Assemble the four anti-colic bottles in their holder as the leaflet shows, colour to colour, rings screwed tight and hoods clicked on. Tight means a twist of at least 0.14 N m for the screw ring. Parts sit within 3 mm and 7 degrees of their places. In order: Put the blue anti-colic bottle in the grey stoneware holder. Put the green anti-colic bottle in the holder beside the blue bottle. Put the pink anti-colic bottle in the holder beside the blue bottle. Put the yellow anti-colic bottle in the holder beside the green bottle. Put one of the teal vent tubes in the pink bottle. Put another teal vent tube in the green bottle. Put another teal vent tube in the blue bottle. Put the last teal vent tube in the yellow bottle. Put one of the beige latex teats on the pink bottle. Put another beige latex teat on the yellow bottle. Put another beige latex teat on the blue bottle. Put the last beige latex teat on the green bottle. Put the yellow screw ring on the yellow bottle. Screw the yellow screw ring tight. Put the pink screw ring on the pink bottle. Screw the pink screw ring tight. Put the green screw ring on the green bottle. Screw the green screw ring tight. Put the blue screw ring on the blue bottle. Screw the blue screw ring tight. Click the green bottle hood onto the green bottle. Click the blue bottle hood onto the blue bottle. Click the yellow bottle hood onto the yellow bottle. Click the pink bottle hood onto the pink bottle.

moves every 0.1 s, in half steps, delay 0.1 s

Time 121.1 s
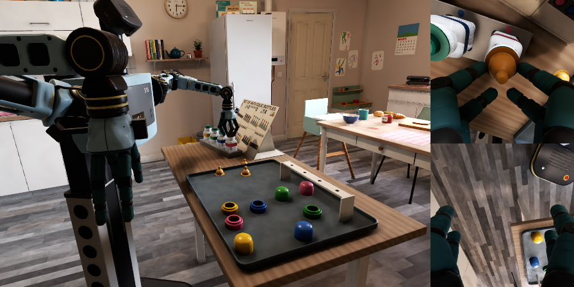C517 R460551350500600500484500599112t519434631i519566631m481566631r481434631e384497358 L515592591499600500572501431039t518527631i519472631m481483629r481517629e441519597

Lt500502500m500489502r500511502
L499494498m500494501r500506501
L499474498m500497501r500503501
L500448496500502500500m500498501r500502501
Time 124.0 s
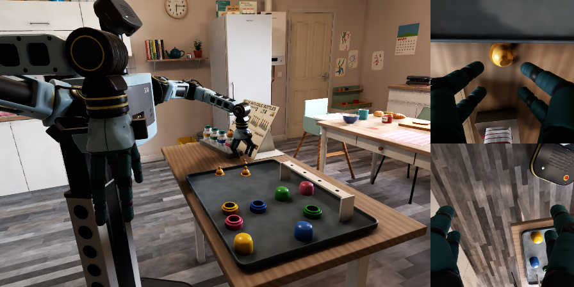C517 R460551350500600500484500599112t519434631i519566631m481566631r481434631e384497358 L530611557500600500406500466043t518529631i519470631m481471631r481529631e466532590

L498546501
L498540501
L498532501
L497520499
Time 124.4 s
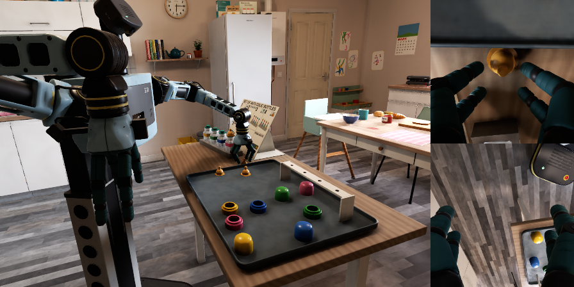C517 R460551350500600500484500599112t519434631i519566631m481566631r481434631e384497358 L530618557500600500406500466043t518529631i519470631m481471631r481529631e468534589

hold
hold
Lt500494500i500506500m500506500r500494500
Lt500488500i500512500m500512500r500488500
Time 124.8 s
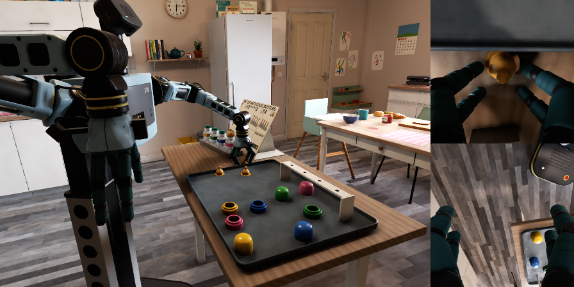C517 R460551350500600500484500599112t519434631i519566631m481566631r481434631e384497358 L530620557500600500406500466043t518529631i519470631m481471631r481529631e468535589

Lt500488500i500512500
Lt500497499i500506499m500506499r500494499
Lt500496497i500510496m500507497r500493497
Lt500495497i500511496r500494497
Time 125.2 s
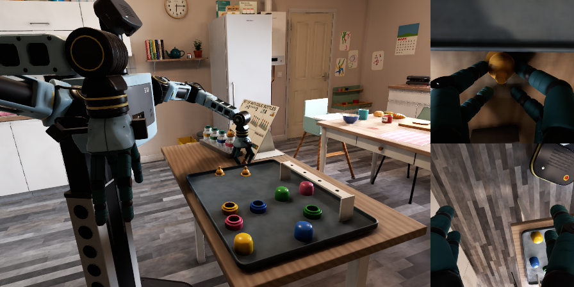C517 R460551350500600500484500599112t519434631i519566631m481566631r481434631e384497358 L530620557500600500406500466029t518522631i519477632m481482631r481518631e468535589

Lt500492498i500512497m500507498r500493498
Li500511497
hold
hold
